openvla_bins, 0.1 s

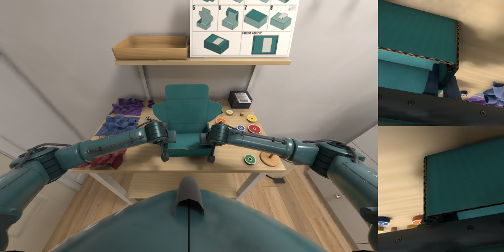R 99 77 630, -2 23 97, -100 3 -2, 9. L -111 67 612, -1 23 97, -100 3 -2, 9. Base. Head 0 46. Camera 529, 0 -70 -71

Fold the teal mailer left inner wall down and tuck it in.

128 128 128 128 128 128 15 128 131 131 128 128 128 15 128 128 128 128 128
